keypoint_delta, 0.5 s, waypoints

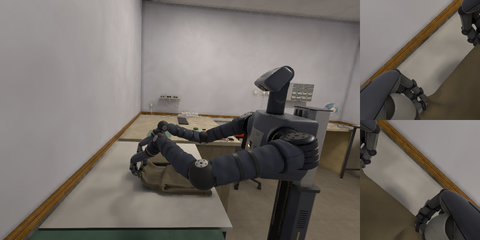R -197 445 977, -5 100 -6, -96 -6 -28, 0, tips 16 49 120, 17 62 126, 4 57 125, -13 53 122, -27 54 109. L -184 445 795, -5 100 7, 98 6 -17, 0, tips 20 -48 121, 21 -61 127, 4 -53 124, -13 -51 121, -28 -53 109. Base. Camera 532, 1 20 98, 100 -6 0

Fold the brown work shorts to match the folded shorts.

R505493501499500498499500498t504521489i502477491m501491496r500500500l500500500 L505493500499500500499500500t500476487i499524491m501507497r500501500l500501500 B500500500
